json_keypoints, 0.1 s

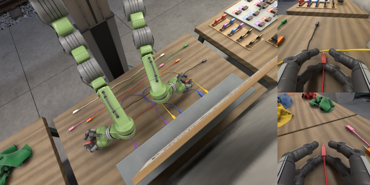R 557 -431 29, -35 -79 -50, -91 41 0, 20, tips 18 -18 146, 18 18 146, -18 11 146, -18 -11 146. L 606 202 29, -3 87 -50, 100 3 0, 20, tips 18 18 147, 18 -18 147, -18 -9 144, -18 9 144. Base. Camera 796 -205 710, -40 19 -90, 59 80 -10
{"right": {"points": [599.6, -336.7, 89.2, 575.6, -439.5, 28.8, 539.2, -423.3, 28.8], "thumb": [18.4, -18.3, 146.2], "index": [18.4, 17.5, 146.4], "middle": [-18.4, 10.6, 145.5], "ring": [-18.4, -10.5, 145.5]}, "left": {"points": [609.2, 98.3, 88.9, 625.6, 203.0, 29.3, 586.1, 201.7, 29.2], "thumb": [18.4, 17.9, 146.9], "index": [18.4, -17.7, 146.6], "middle": [-18.4, -8.6, 144.4], "ring": [-18.4, 8.8, 144.4]}, "base": [0.0, 0.0, 0.000]}

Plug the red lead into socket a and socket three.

{"right": {"points": [599.5, -336.7, 89.2, 575.7, -439.6, 28.8, 539.0, -423.2, 28.8], "thumb": [18.4, -18.3, 146.1], "index": [18.4, 17.6, 146.7], "middle": [-18.4, -8.2, 135.6], "ring": [-18.4, 8.4, 135.6]}, "left": {"index": [18.4, -17.6, 146.7], "middle": [-18.4, 8.4, 135.5], "ring": [-18.4, -8.2, 135.5]}, "base": [-0.1, 0.0, 0.000]}
